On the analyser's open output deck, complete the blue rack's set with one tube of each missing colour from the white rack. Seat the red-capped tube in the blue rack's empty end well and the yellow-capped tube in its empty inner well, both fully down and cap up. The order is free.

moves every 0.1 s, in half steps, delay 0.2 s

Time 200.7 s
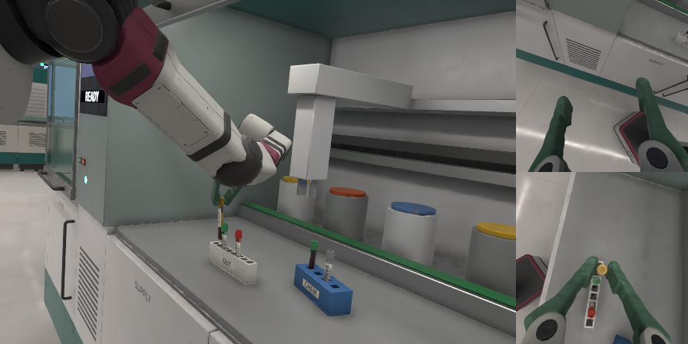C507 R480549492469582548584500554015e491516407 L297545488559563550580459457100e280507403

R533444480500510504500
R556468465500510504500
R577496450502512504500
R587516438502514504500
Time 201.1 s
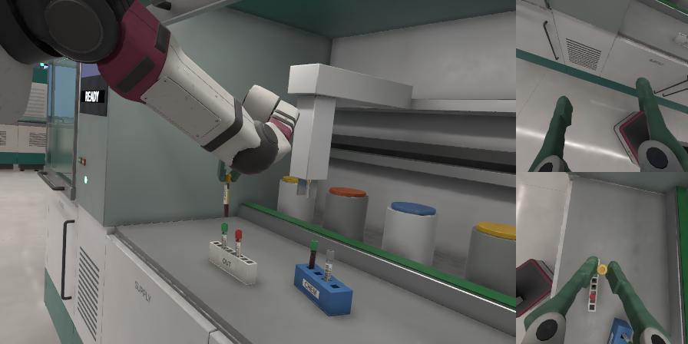C507 R484535489471581551588501548015e497511406 L297545488559563550580459457100e280507403

R588530430502514504500
R584538428500516502500
R584540430500516502500
R587540436502516502500
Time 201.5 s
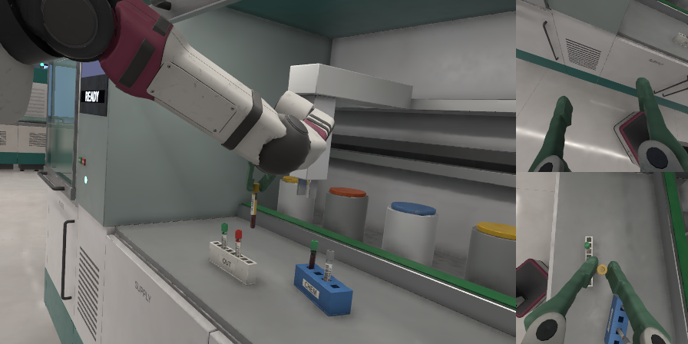C507 R503539475475580554592503538015e507507390 L297545488559563550580459456100e280507403

R595538449502516502500
R598534459502514502500
R592526471500512502500
R577520484500510500500
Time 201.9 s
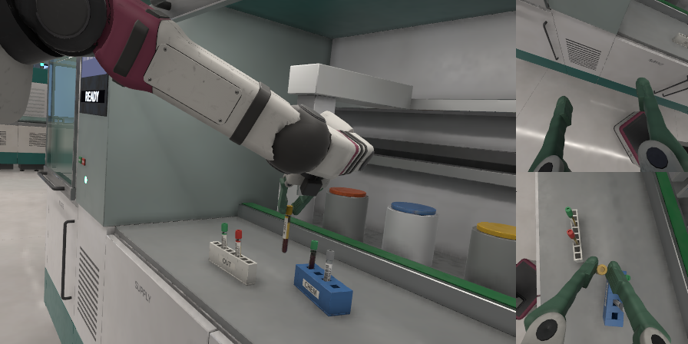C507 R522547462479579558596505527015e511505376 L297545488559563550580459456100e280507403

R556512493
R536508496
R516504499
hold
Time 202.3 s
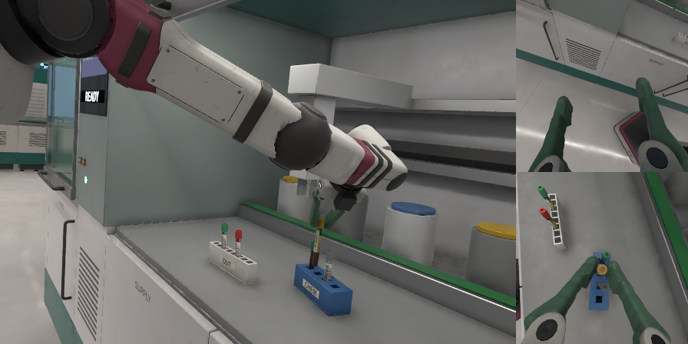C507 R538550458482579559597506522015e511504378 L297545488559563550580459457100e280507403

R500500500
R500500500
hold
hold
R502508504498500502500
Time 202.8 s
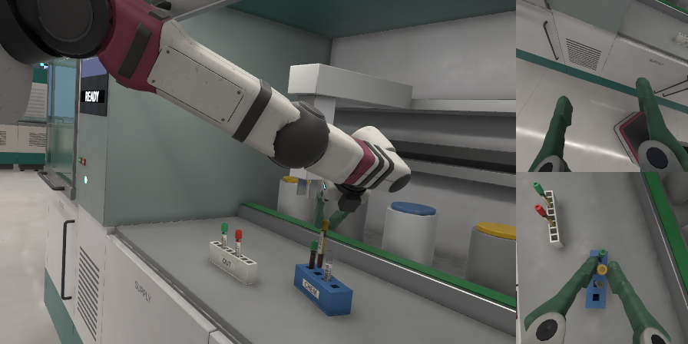C507 R539551458482579559597505522015e511503380 L297545488559563550580459457100e280507403

R502514508
R502518506
R502522502498500500500
R500526500
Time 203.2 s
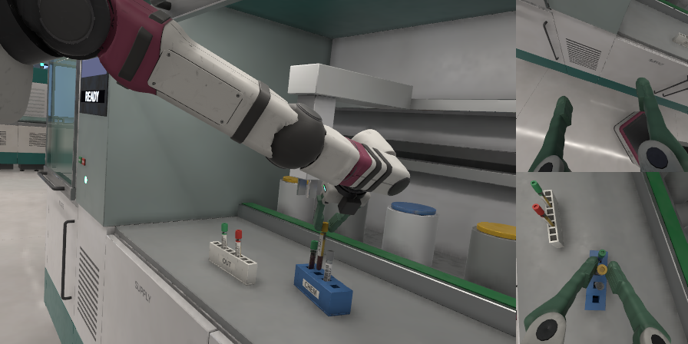C507 R539553459481579558597507522015e511504382 L297545488559563550580459457100e280507403

R500530500
R500538500
R500542500
R500534500
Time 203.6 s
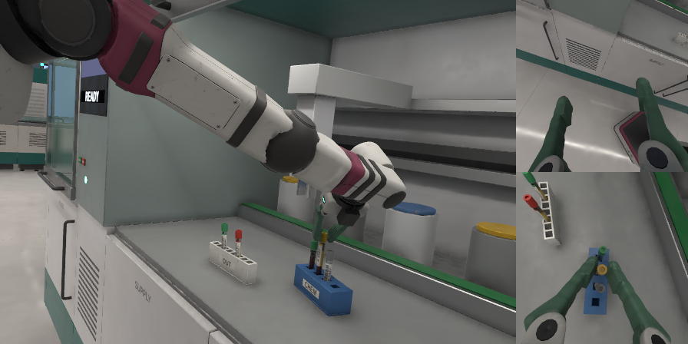C507 R540559459481579558597507522015e509506385 L297545488559563550580459456100e280507403

R500522500500500498510
R498510500
R500504498
hold
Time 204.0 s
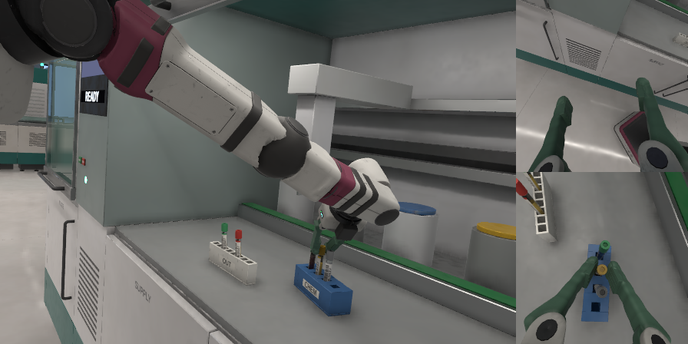C507 R539566459481579558597506523015e507508388 L297545488559563550580459457100e280507403

hold
hold
hold
hold
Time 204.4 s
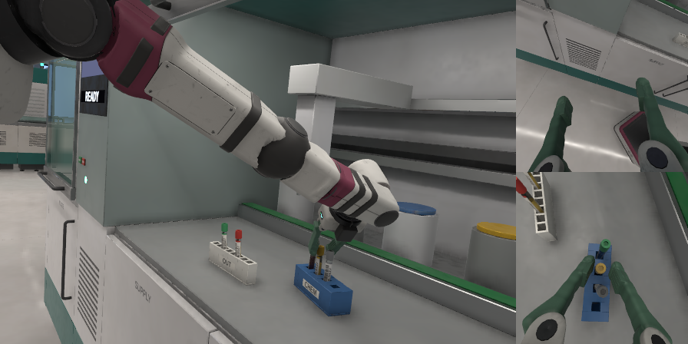C507 R539566459481580558597506522025e507509388 L297545488559563550580459457100e280507403

hold
hold
R500484498
R500468496
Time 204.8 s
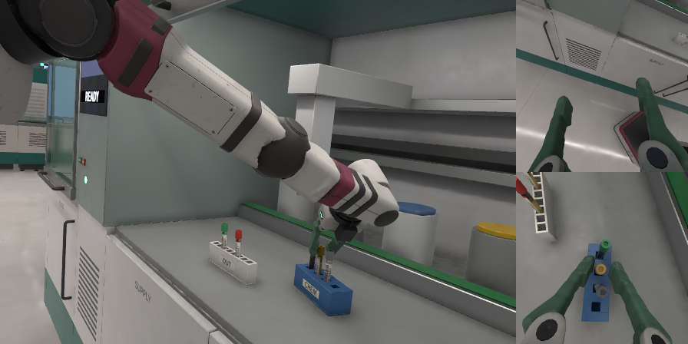C507 R539566459482580558597506522025e507509388 L297545488559563550580459457100e280507403

R494456496
R482450497500500502506
R460458504
R437474513
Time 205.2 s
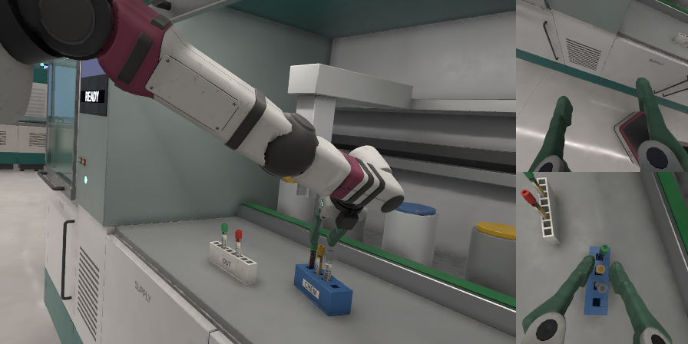C507 R539559458482580558597506522025e509507384 L297545488559563550580459456100e280507403

R417488522500498498500
R402496529498498496500
R394504529496496494500
R394508529496496494500
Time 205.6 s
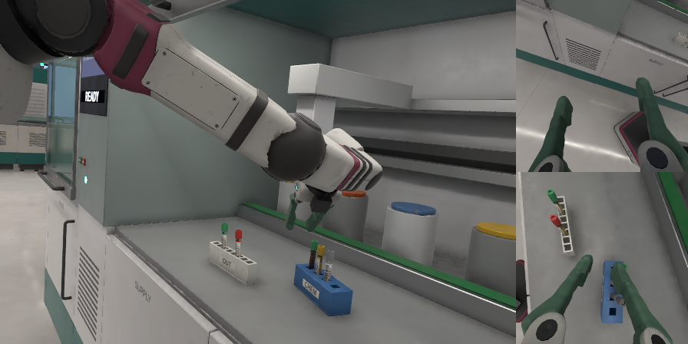C507 R524554462483580557597505522031e510507376 L297545488559563550580459456100e280507403

R405510527496496494500
R419510524496496496500
R441508517
R461506510498498500500
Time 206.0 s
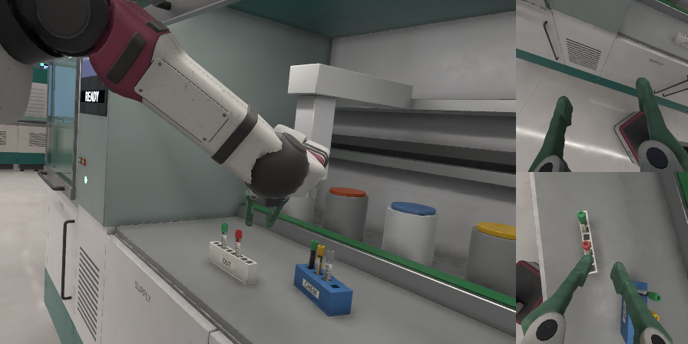C507 R502555468486583555597500525031e506514378 L297545488559563550580459457100e280507403

R480504505
R494500502500500500500
hold
hold
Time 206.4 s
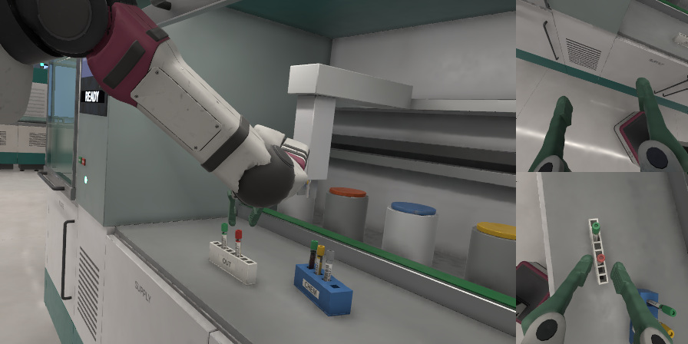C507 R495557470486583554597500525031e502518382 L297545488559563550580459457100e280507403

R498514506
R495526514
R495532518
R495534520500500500478
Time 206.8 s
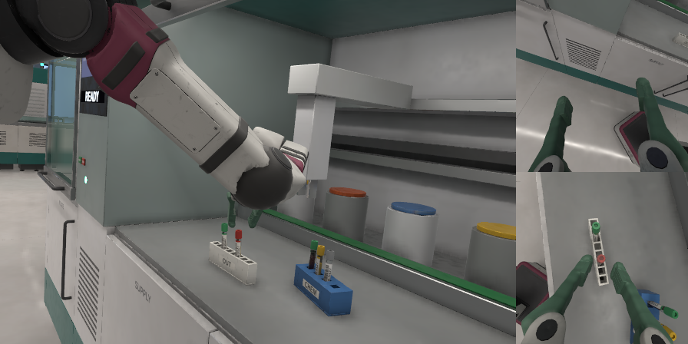C507 R494559471486583554597500525031e501519382 L297545488559563550580459456100e280507403

R495530516
R496520510
R498510506
hold
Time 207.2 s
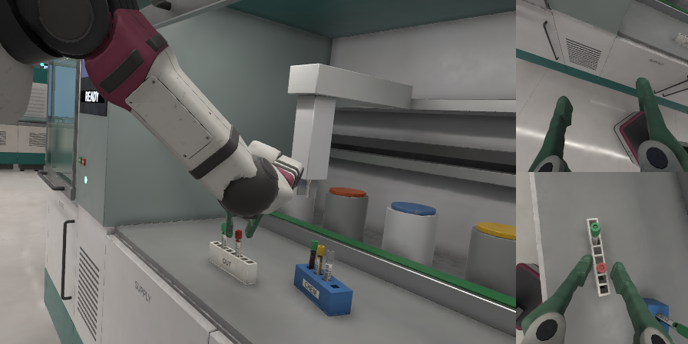C507 R493565475486583553597500525028e497522386 L297545488559563550580459457100e280507403

hold
hold
hold
hold
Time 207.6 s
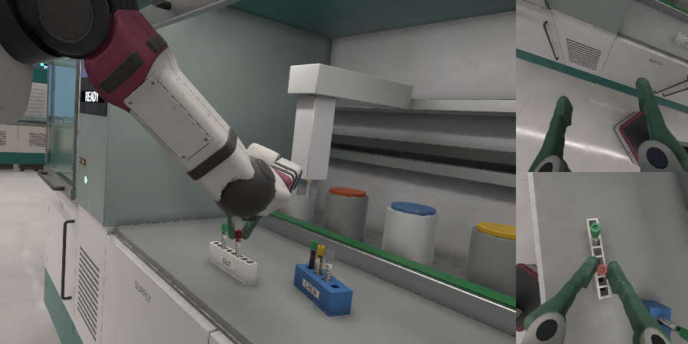C507 R493566476486583554597500525015e496523387 L297545488559563550580459457100e280507403

R500480498500500500504
R498460500
R496444500
R496438500
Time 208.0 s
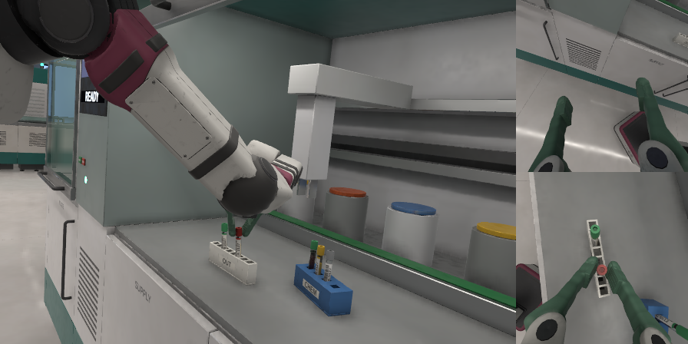C507 R493563475486583554597500525014e497522386 L297545488559563550580459457100e280507403

R502438500500504502500
R516442501500508502500
R544460498500514502500
R573482492500522504500
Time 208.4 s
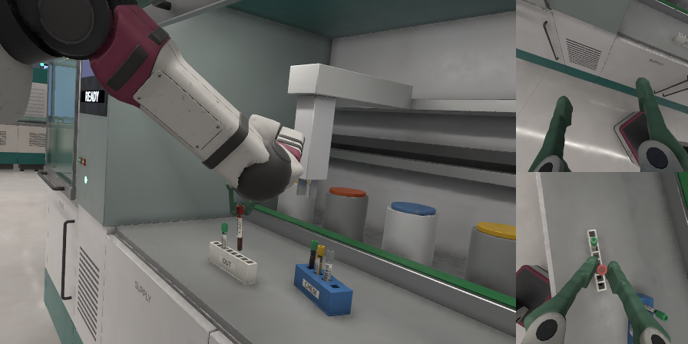C507 R493550475487583554597501523015e501517387 L297545488559563550580459457100e280507403

R594496471502528504500
R603502449502530504500
R600506429504532504500
R592508419504534504500
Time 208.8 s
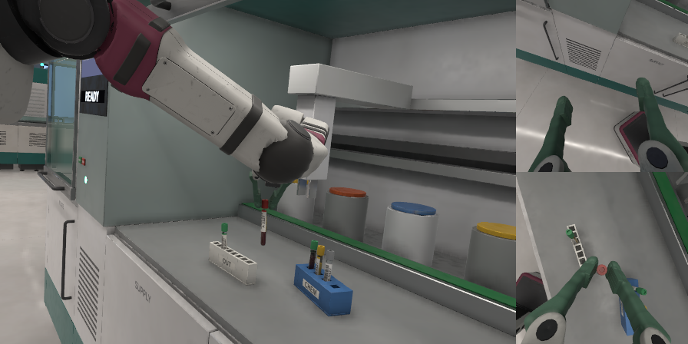C507 R510546471494583556600503506015e507510383 L297545488559563550580459457100e280507403

R592512419502534504500
R592514425502532504500
R585516436502526502500
R575516450502520500500
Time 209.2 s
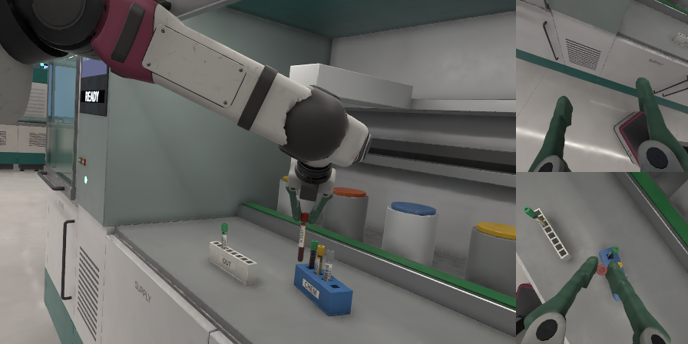C507 R531548454505582557598507481015e514500366 L297545488559563550580459456100e280507403

R556512465500512500500
R535508478
R517504489
hold
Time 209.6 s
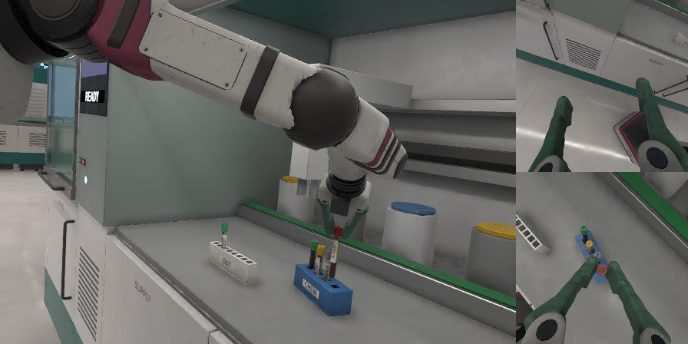C507 R545551443511581557595509469015e515495359 L297545488559563550580459456100e280507403

hold
hold
R500508500
R498516502
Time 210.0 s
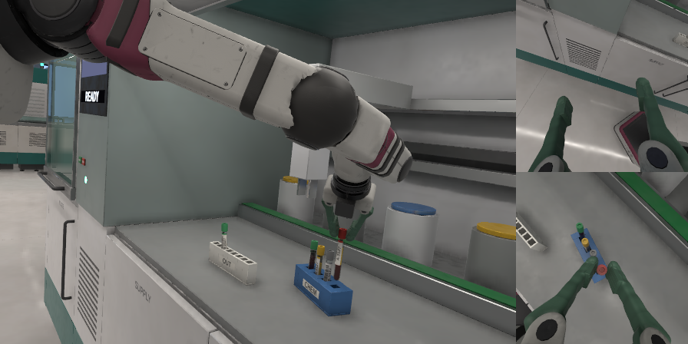C507 R546551443512581557595508469015e514495359 L297545488559563550580459457100e280507403

R498520502
R498520502
R500524500
R500532500
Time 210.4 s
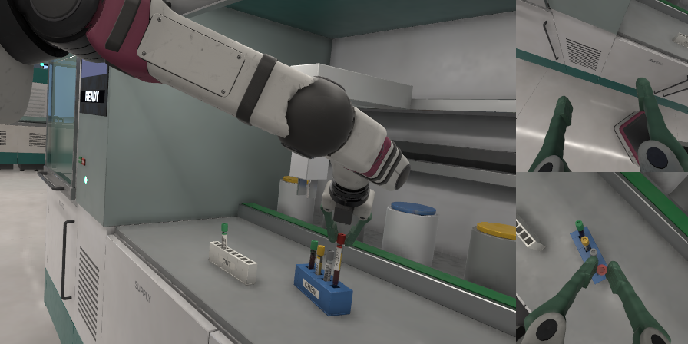C507 R546555443511581557595508469015e514498359 L297545488559563550580459457100e280507403

R500538500
R500540500
R500532500
R498522500500500500510
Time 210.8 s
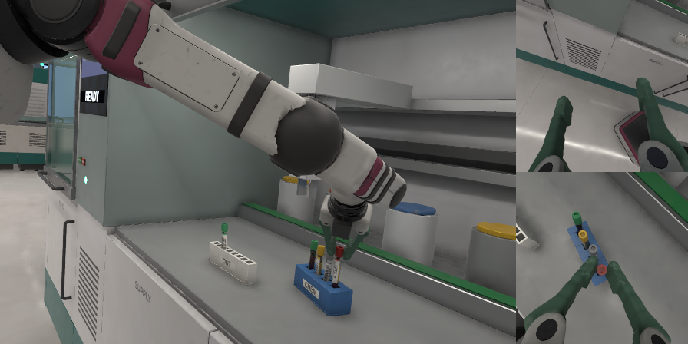C507 R546562443511581557595509469015e512503361 L297545488559563550580459457100e280507403

R500510498
hold
hold
hold
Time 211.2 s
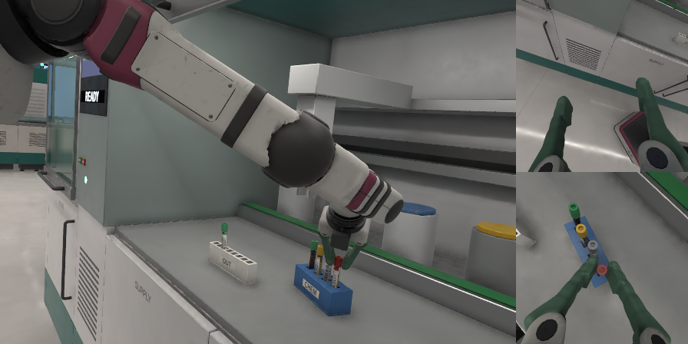C507 R546566443511581557595509469015e510507362 L297545488559563550580459457100e280507403

hold
hold
hold
R498486498
R498472496500500500540
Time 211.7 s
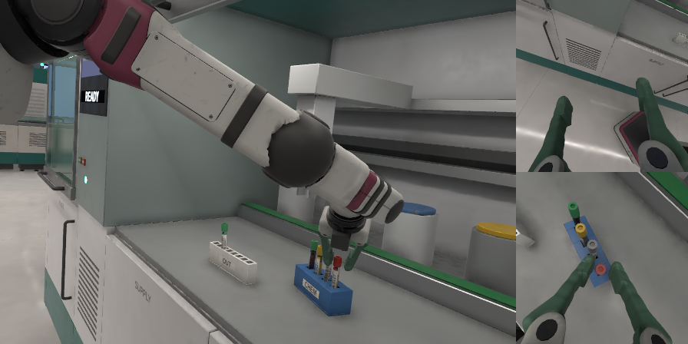C507 R546566443511581557595509469025e510507362 L297545488559563550580459457100e280507403

R499460488500500500540
R501454480500500500540
R504458464500502496540
R507468448498504494540
